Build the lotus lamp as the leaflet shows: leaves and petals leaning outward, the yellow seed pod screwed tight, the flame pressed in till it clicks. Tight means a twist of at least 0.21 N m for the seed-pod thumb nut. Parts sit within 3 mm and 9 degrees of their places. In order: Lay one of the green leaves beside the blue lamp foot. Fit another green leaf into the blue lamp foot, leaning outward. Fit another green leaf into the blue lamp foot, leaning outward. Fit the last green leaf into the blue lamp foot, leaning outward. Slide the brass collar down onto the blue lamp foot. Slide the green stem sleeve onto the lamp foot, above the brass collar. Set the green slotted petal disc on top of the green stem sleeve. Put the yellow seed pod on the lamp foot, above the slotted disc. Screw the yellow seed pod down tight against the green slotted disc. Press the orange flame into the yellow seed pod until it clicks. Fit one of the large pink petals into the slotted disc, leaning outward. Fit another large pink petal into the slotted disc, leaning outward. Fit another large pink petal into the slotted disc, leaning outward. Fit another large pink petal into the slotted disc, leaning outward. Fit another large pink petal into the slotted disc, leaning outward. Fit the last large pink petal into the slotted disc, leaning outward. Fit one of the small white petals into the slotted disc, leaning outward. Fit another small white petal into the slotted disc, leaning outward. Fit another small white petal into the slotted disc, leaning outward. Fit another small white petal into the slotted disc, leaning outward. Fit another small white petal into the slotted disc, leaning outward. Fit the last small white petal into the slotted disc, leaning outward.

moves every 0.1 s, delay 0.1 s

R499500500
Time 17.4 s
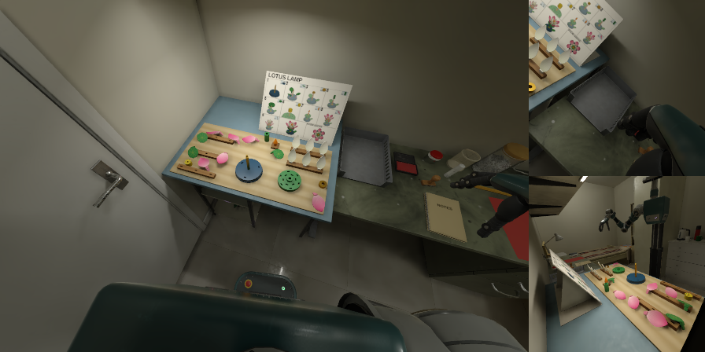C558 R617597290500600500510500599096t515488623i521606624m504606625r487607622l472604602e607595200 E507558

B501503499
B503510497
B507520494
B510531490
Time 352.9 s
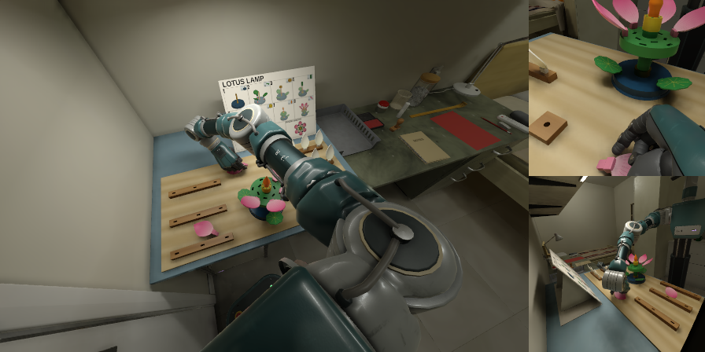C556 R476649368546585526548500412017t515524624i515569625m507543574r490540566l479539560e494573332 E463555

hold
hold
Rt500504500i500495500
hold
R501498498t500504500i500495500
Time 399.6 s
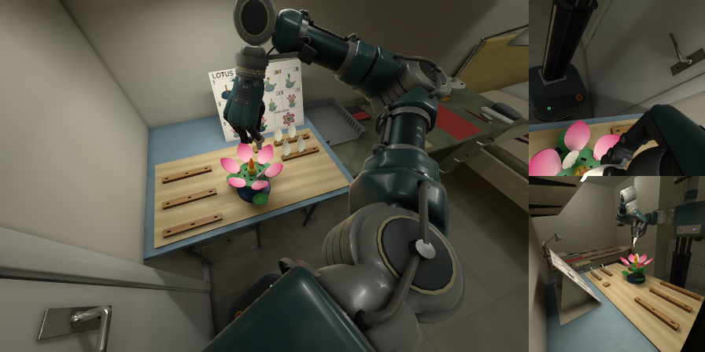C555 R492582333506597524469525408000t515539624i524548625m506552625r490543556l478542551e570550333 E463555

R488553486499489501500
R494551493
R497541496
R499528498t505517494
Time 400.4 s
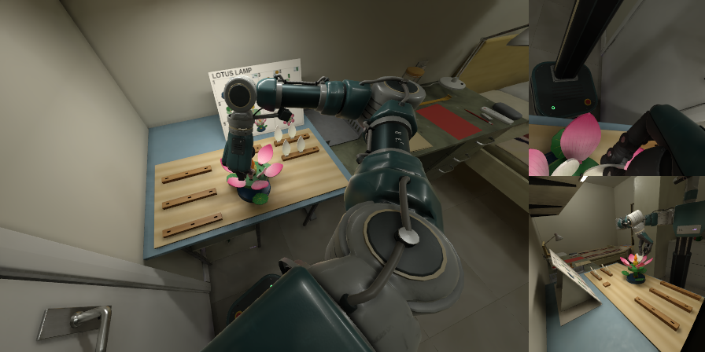C555 R487609329502597523482523404000t515539624i524548625m506552625r490543556l478542551e566558335 E463555

hold
R499500497502504501500
R499501496503507503500
R499501496504509503500
R499501496504508503500
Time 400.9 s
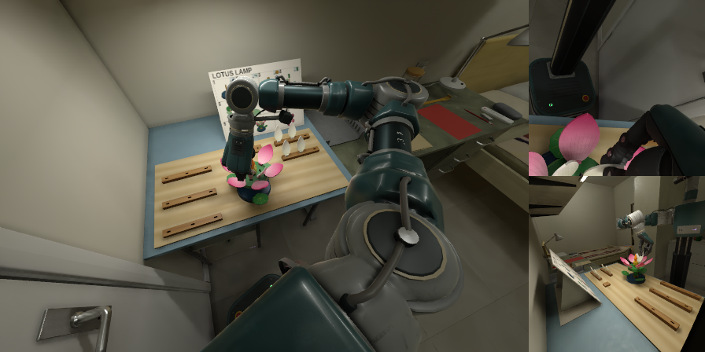C555 R486610328501597525477525406000t515539624i524548625m506552625r490543556l478542551e568558334 E463555

R499502497502505502500
R500504498
R500505499
R500505499
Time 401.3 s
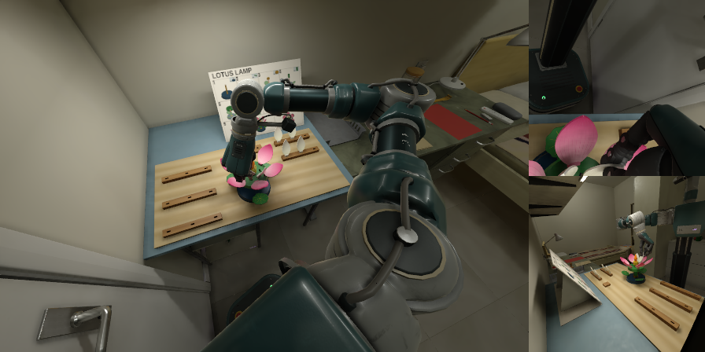C555 R486611328501596528468527409000t515539624i524548625m506552625r490543556l478542551e570559333 E463555

hold
hold
hold
R499502498
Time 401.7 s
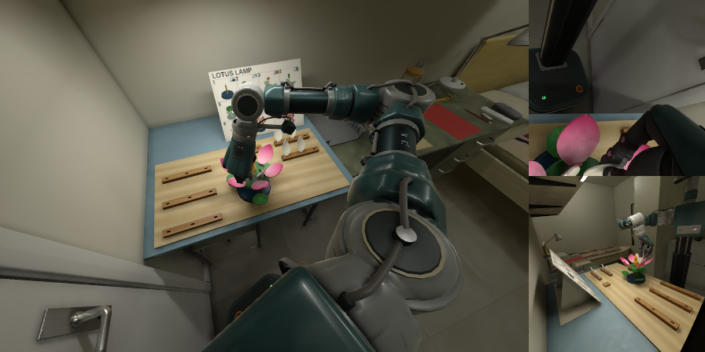C555 R486612328501596528469527409000t515539624i524548625m506552625r490543556l478542551e570559333 E463555

R499505497
R500507497
R500507498
R500505498
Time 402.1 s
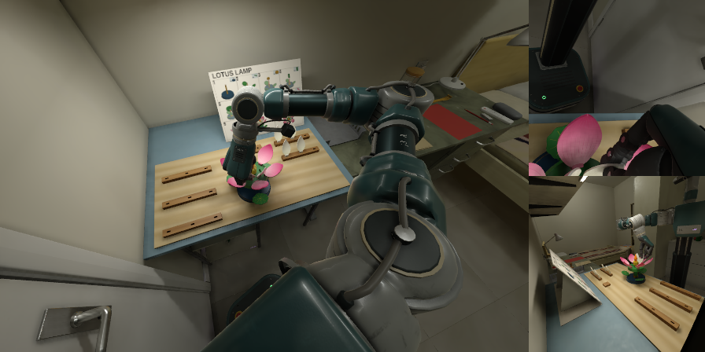C555 R486614328501596528469527409000t515539624i524548625m506552625r490543556l478542551e570560333 E463555

hold
hold
hold
Rt503509497i499498499m500497498
Rt500499500i500501500m500499500
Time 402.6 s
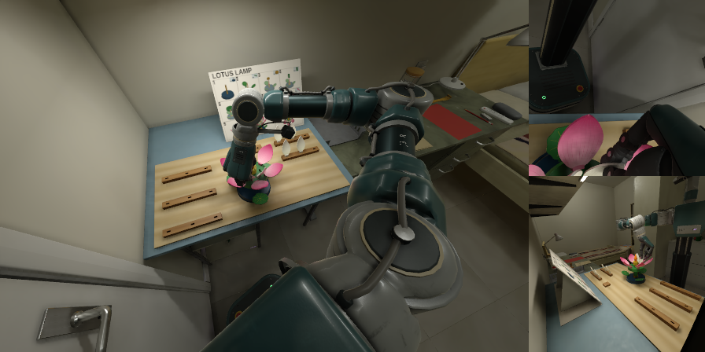C555 R486615328501596528469527409000t515539624i524548625m506552625r490543556l478542551e570560333 E463555

Rm500501500
Rt500499500i500502501m500502500
Rt501499499i500504501m500503500
Rt501499499i501505501m500504500
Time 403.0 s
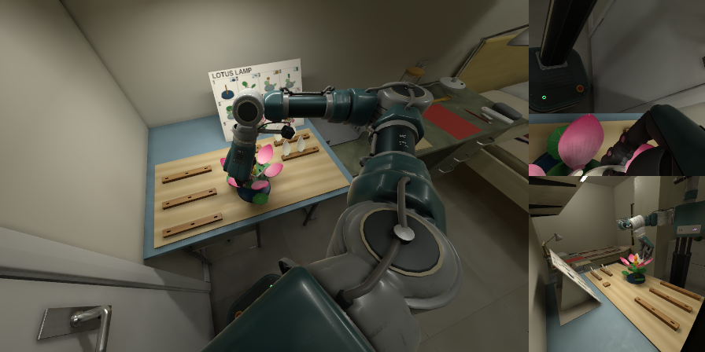C555 R486615328501596528469527409000t514535625i523548625m507553625r490543556l478542551e570560333 E463555

Rt501493499i501514500m500508500r500498503l500499503
Rt501490500i500517499m500509500r500499503
Rt500493500i499511498r500498506l501498506
Rt500499501i500506500r500500504l500499503
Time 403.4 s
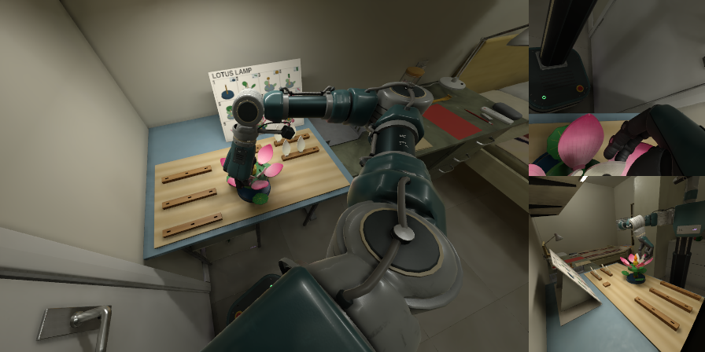C555 R486615328501596528469527409019t515528624i523561625m507562625r490542559l478541553e570560333 E463555

R500499499t500503500r500500504l500500503
Rm500501500r500500502l500500502
R499496498r500500502
R497491497r500500502
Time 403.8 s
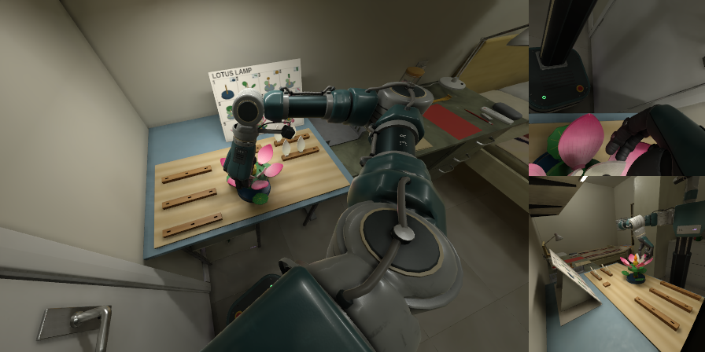C555 R486615328501596528469527409020t515529624i524565625m507564625r490541564l478540558e570560333 E463555

R496481497l501500501
R495469496500501500500r500499501e495487503
R495457499500503500500r500499501
R497448505500507499500l500499501
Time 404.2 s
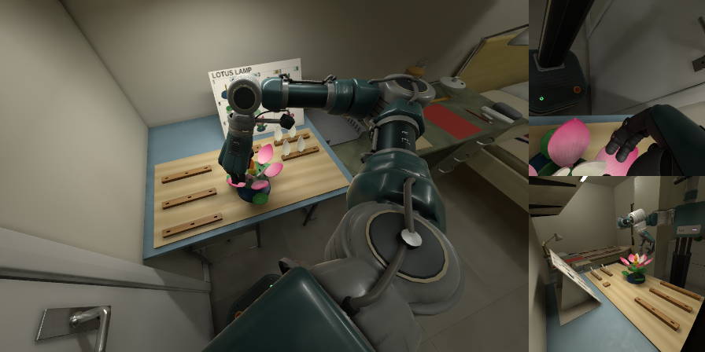C555 R485605327501596528468527409020t515529624i524565625m507564625r490541566l479540559e569556334 E463555

R501446515499513498500
R504447525499520497500
R507454534499527496500
R510465543498533495500
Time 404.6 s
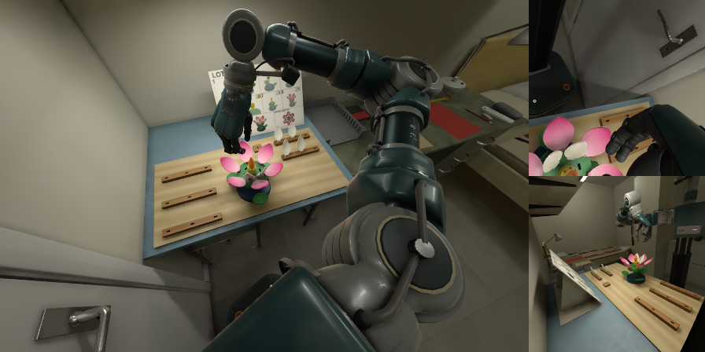C555 R486582335510596526449527419020t515529624i524565625m507564625r490540566l479539560e567550335 E463555

R513478551498539495500e503490498
R516489556498543495500
R520497559499545495500
R523500560499545495500
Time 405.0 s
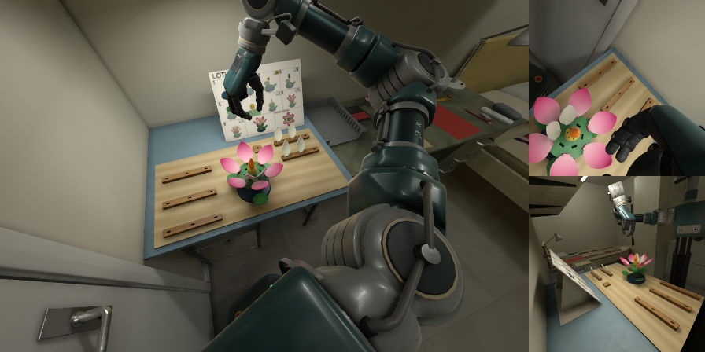C555 R492575358528595510414530459020t515529624i524565625m507564625r490540566l479539560e568547334 E463555

R526500560500545495500
R528500559500545496500
R531501557501545496500
R533501555502544496500e494494502
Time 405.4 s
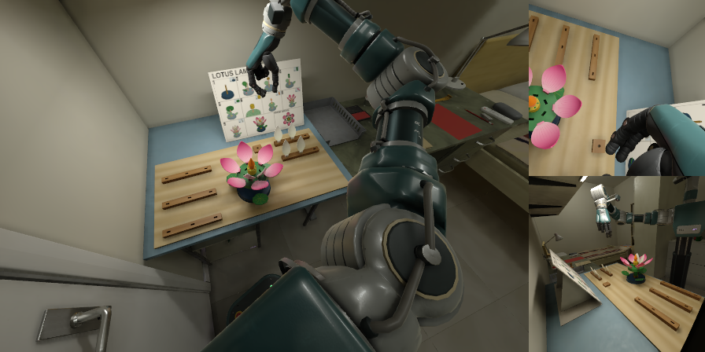C556 R503574383533593486409535520020t515529624i524565625m507564625r490540566l479539560e567546334 E463555

R534506552502542497500e493493503
R534513548503539497500
R532526541503534497500
R528539533503528498500
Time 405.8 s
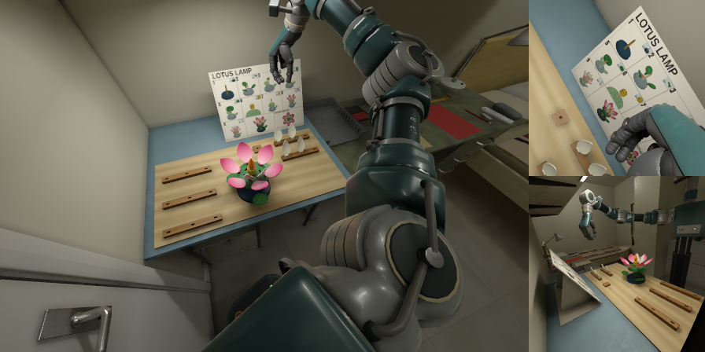C556 R517578404523593470438538569020t515529624i524565625m507564625r490540566l479539560e564545335 E463555

R523550525504523498500
R520556520504518498500
R516559515503513499500
R512560510502510499500
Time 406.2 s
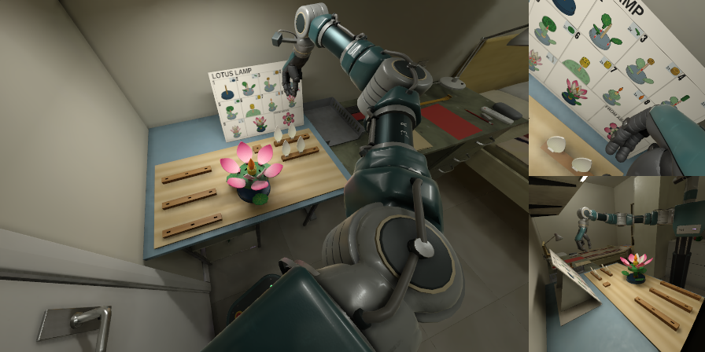C556 R526599415514593467463536586020t515529624i524565625m507564625r490540566l479539560e564551336 E463555

R507555505502506499500e496517502
R504546501502503499500
R502532499
R500520498
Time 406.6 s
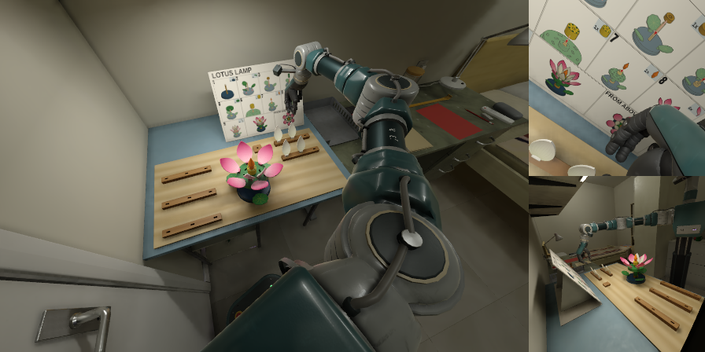C556 R529621418512594467471535589020t515529624i524565625m507564625r490540566l479539560e563557336 E463555

R499509498
R499503498500500500500
R500500498
hold
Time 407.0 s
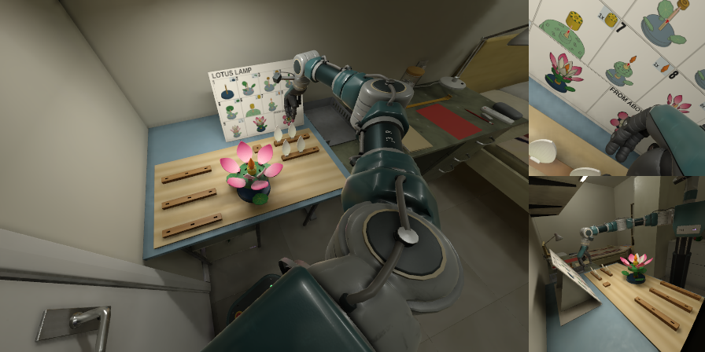C556 R529625418512594467471535589020t515529624i524565625m507564625r490540566l479539560e562560336 E463555

hold
hold
hold
R500498497
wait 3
R500504496
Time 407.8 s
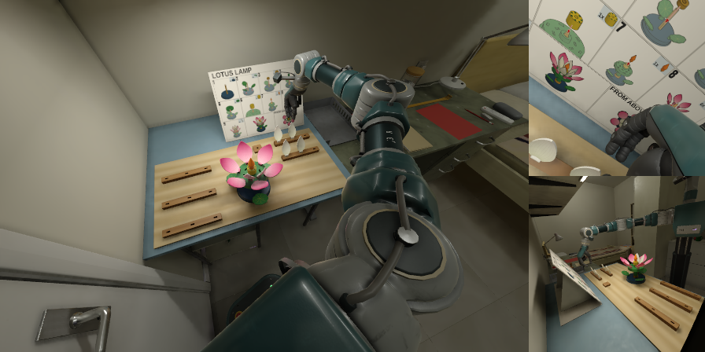C556 R529625418512594467471535589020t515529624i524565625m507564625r490540566l479539560e563560336 E463555

R500510494
R501517492
R502520491
R503518491
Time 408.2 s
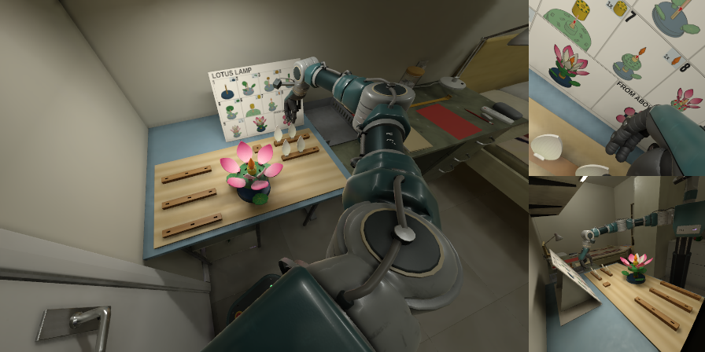C556 R529630416512594467471535589020t515529624i524565625m507564625r490540566l479539560e564561335 E463555

R502514492
R501509495
R500505496
hold
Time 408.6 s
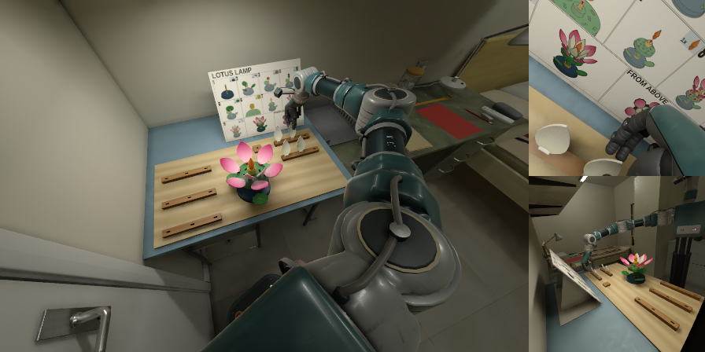C556 R530636414512594467471535589020t515529624i524565625m507564625r490540566l479539560e566563334 E463555

hold
hold
Rt500504500i500495500m500496500
hold
Rt500504500i500495500m500496500
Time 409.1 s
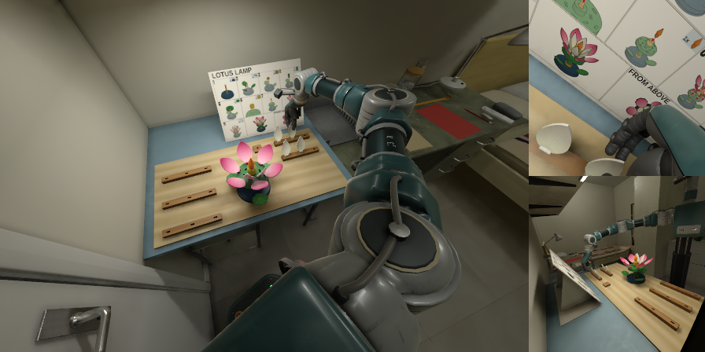C556 R530637413512594467471535589016t515531624i524562625m507562625r490540566l479539560e566564334 E463555

Rt500504500i500495500m500496500
Ri500495500m500496500
Rt499503500i500495500m500496500
Rt499504500i500494500m500495500
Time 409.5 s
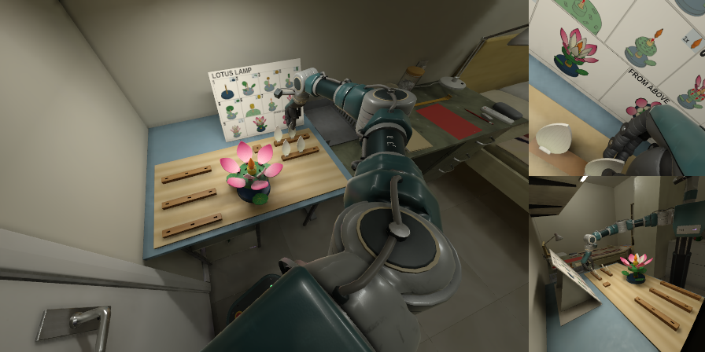C556 R530637413512594467471535589006t516536624i524556626m507557625r490540566l479539560e566564334 E463555

Ri500495500m500495500
Rt500504500m500495500
Rt501502499m500500499
Rt501507497i499496498m499498498r500500498l500500499
Rt501512495i498493497m499496497r500500497l501500497
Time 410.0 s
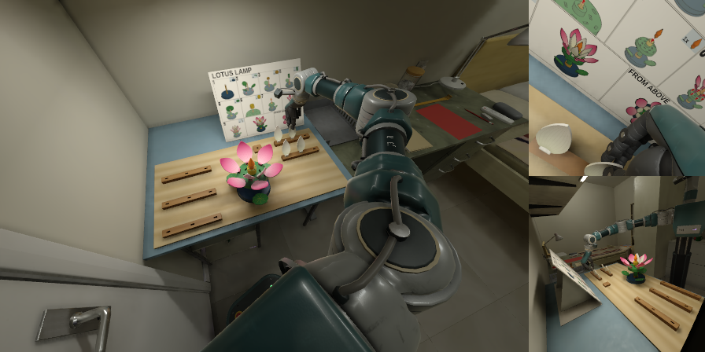C556 R530637413512594467471535589000t515538624i524552626m507553625r490540566l479539560e566564334 E463555

Rt501514495m499495498r500500497
Rr500500497l501501497
Rt502512496i498493497r500500497
Rr500500497l500500498
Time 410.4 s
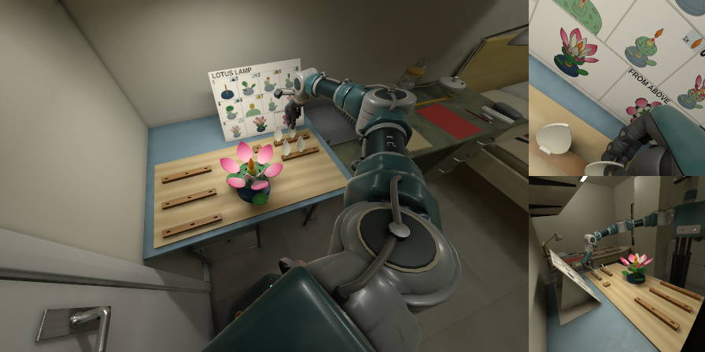C556 R530637413512594467471535589000t515540624i524551626m506552624r490540562l479539556e566564334 E463555

Rr500500497l500500498
R500494498
R500487498t501512496r500501497l500501498
R499475498
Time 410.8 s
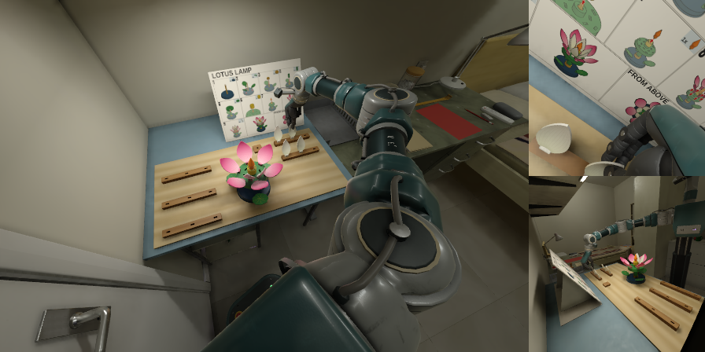C556 R530635413512594467471535589000t515540624i524551625m506552624r490540559l479540554e566563334 E463555

R499460498
R498448498r499501499l500501499e503481500
R498441496
R496438493500498500500
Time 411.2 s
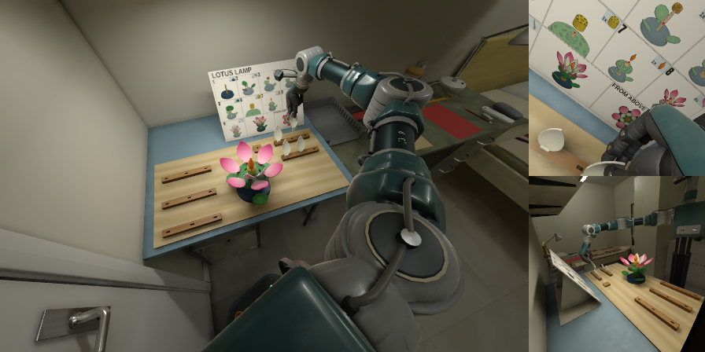C556 R530617413512594467471535589000t514540624i524551625m506552625r490541557l478541552e568557334 E463555

R494438490500496500500r500501499l500501499
R491439486500492500500
R488440483501486500500
R485445478501480500500
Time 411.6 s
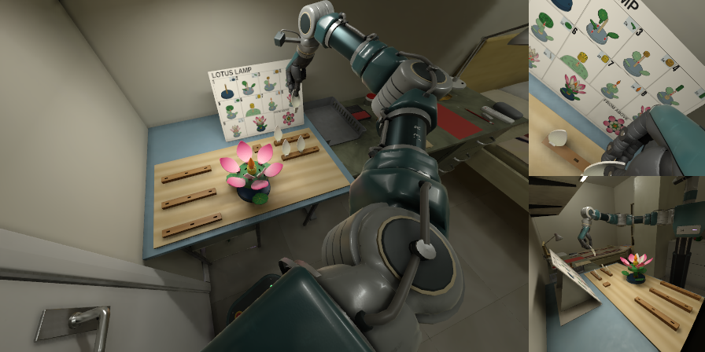C556 R527591409515594469463534586000t514540624i524551625m506552625r490542556l478542551e570550333 E463555

R482453473501476501500e501487499
R477466465501473501500e505491497
R472480457501473501500e509497495
R467492451501473502500
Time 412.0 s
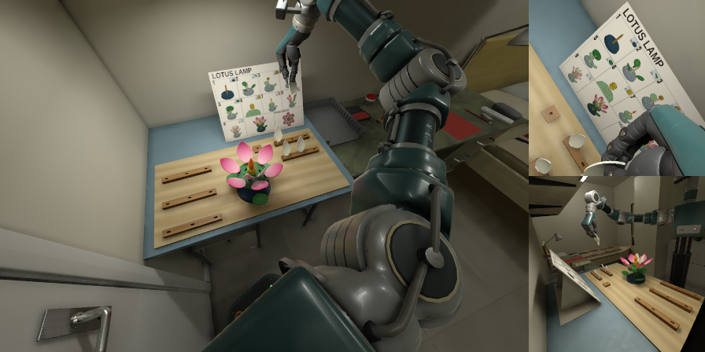C556 R519574397523595479434531568000t514540624i524551625m506552625r490542556l478542551e572546331 E463555

R465498447500473502500
R464500445500473502500
R463500445500473502500
R463501445500473502500
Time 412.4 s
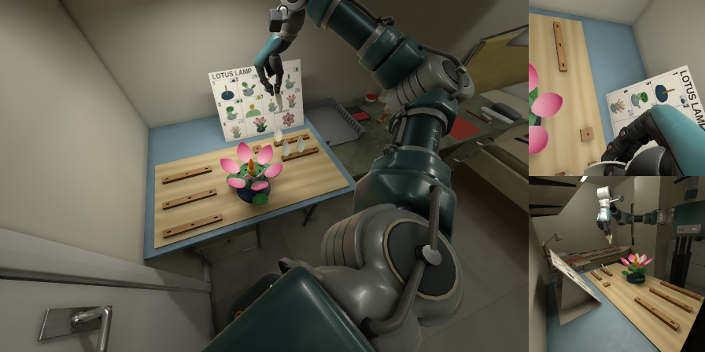C556 R505573376527596491412529538000t514540624i524551625m506552625r490542556l478542551e576548329 E463555

R463501445500473502500e494497503
R464503447499473502500
R465506448499473502500
R468516452499475502500
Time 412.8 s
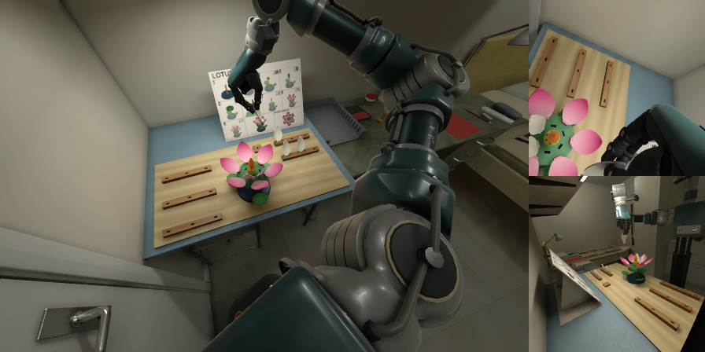C555 R490573354527596503404527500000t514540624i524551625m506552625r490542556l478542551e574546331 E463555

R472527458499477502500
R478539467498482502500
R484549476499489502500
R490553485499494501500
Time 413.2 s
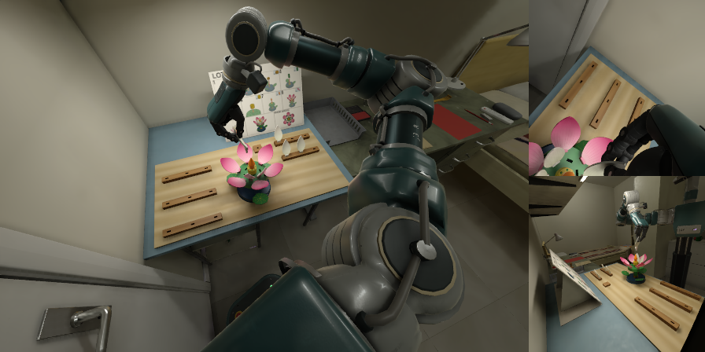C555 R479587339523597510408525471000t514540624i524551625m506552625r490542556l478542551e569549334 E463555

R495551492e504513499
R498542497500500501500e503509498
R499529498
R500516498
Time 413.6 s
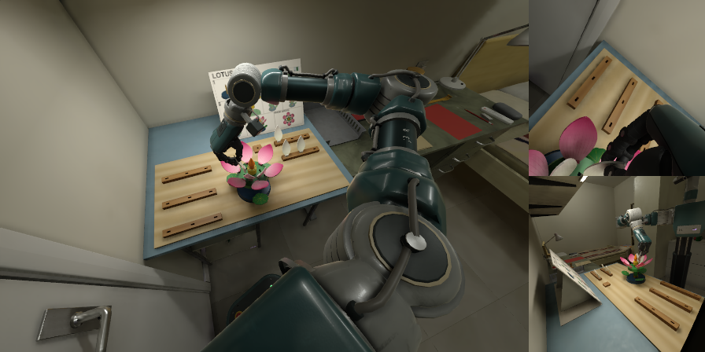C555 R477606336522597510408524468000t514540624i524551625m506552625r490542556l478542551e568555334 E463555

R500506499
hold
hold
hold
R498501498503503500500
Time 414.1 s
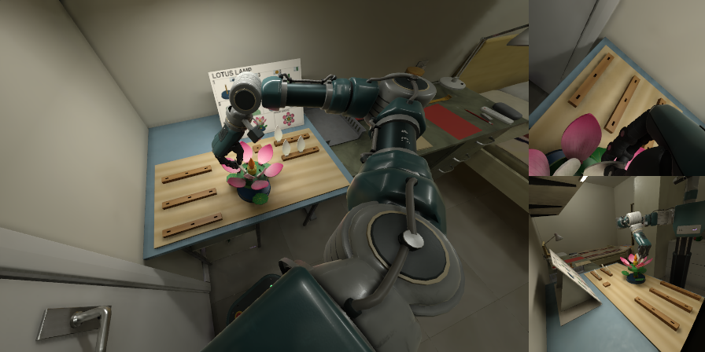C555 R477609336521597510408523468000t514540624i524551625m506552625r490542556l478542551e569556334 E463555

R496502498506505500500
R496503497505504500500
R498504498
R500505499
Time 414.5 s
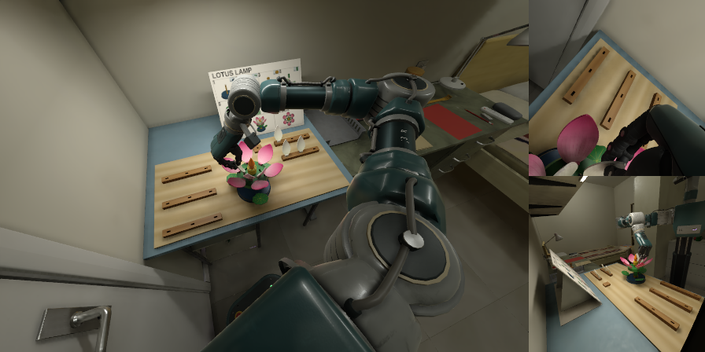C555 R476610336522597514407525474000t514540624i524551625m506552625r490542556l478542551e568556334 E463555

R501505499
hold
hold
hold
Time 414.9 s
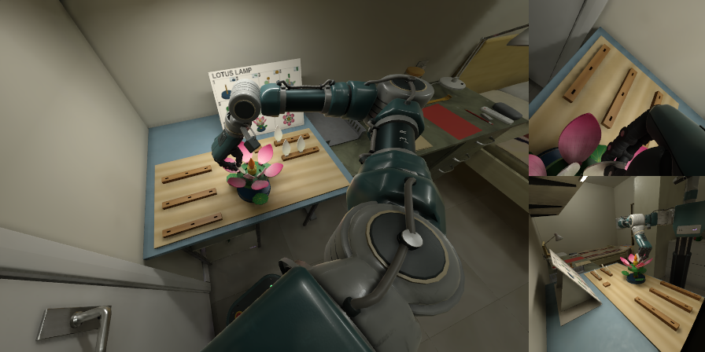C555 R476612336522596514407525474000t514540624i524551625m506552625r490542556l478542551e568557334 E463555

R500502498
R500505498
R500507499
R499507499
